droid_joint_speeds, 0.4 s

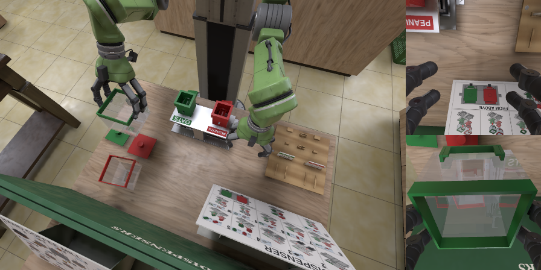R joints -13 -34 81 76 34 -119 -40, 514 -127 1106, 44 -2 -90, -1 100 -2, 93, tips 19 -55 147, 18 54 147, -18 54 147, -18 -55 146. L joints 9 -23 75 56 54 -138 -47, 468 256 1007, 0 -2 -100, 0 100 -2, 80, tips 19 48 147, 18 -48 146, -18 -48 146, -18 48 146. Torso joints 843. Base. Camera 712 217 1575, -37 -17 -91, -34 94 -4

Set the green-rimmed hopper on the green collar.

[-0.62, -0.69, 0.24, 0.50, -0.10, -0.20, 0.68, 0.38, 0.000, 0.000, 0.000, 0.000, 0.000, 0.000, 0.000, 0.000, 0.000, 0.000, 0.000, 0.000, 0.10, 0.11, -0.07, -0.06, -0.02, 0.02, -0.12, 0.37, 0.000, 0.000, 0.000, 0.000, 0.000, 0.000, 0.000, 0.000, 0.000, 0.000, 0.000, 0.000, 0.000, 0.000, 0.000, 0.000]
